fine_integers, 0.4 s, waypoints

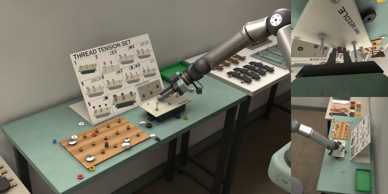R 144 -626 918, 63 -43 -65, 56 83 0, 21. Base. Camera 1103 297 1685, -59 -63 -50, -75 66 4
14402,-62554,91804,6738,21909,-3127,2094,0,0,0

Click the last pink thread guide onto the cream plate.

14330,-62577,93262,6706,21995,-3091,2092,3,0,1
